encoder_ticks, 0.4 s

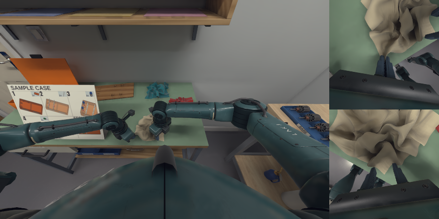R joints 67 10 -96 86 67 -78 31, 412 21 30, 1 2 -100, 74 -67 0, 46. L joints 58 53 -90 114 55 -61 21, 403 175 31, 20 -18 -96, -71 -70 -2, 3. Torso joints 470. Base. Head 0 48. Camera 108 0 576, 67 0 -74, 0 -100 0
2812,2167,957,3024,2815,1162,2403,46,2705,2651,1030,3342,2668,1354,2292,3,470,0,0,2048,2048,2594

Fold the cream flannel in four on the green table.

2835,2164,929,3016,2846,1181,2224,45,2706,2651,1030,3344,2669,1353,2292,2,469,0,0,2048,2049,2594
